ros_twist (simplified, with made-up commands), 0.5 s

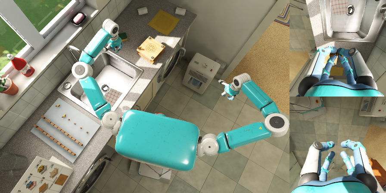R 415 -383 232, 1 0 -100, 50 -86 0, 26, tips 0 -20 123, 20 0 123, 0 20 123, -20 0 123. L 512 387 353, 1 0 -100, -46 89 0, 8, tips 0 9 123, 12 0 123, 0 -12 123, -9 0 123. Base. Camera -162 1 1438, 34 11 -93, 24 -97 -3

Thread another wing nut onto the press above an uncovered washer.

right_twist: {linear: {x: 0.000, y: 0.000, z: 0.000}, angular: {x: 0.00, y: 0.00, z: 0.00}}
right_gripper: {position: 0.027}
right_thumb: {thumb_x: 0.000, thumb_y: 0.000, thumb_z: 0.000}
right_index: {index_x: 0.000, index_y: 0.000, index_z: 0.000}
right_middle: {middle_x: 0.000, middle_y: 0.000, middle_z: 0.000}
right_ring: {ring_x: 0.000, ring_y: 0.000, ring_z: 0.000}
left_twist: {linear: {x: 0.000, y: -0.001, z: 0.000}, angular: {x: 0.00, y: 0.00, z: 0.00}}
left_gripper: {position: 0.000}
left_thumb: {thumb_x: 0.002, thumb_y: 0.000, thumb_z: 0.000}
left_index: {index_x: 0.000, index_y: 0.000, index_z: -0.002}
left_middle: {middle_x: 0.000, middle_y: 0.000, middle_z: -0.002}
left_ring: {ring_x: 0.000, ring_y: 0.000, ring_z: -0.002}
cmd_vel: {linear: {x: 0.210, y: -0.004}, angular: {z: -0.581}}
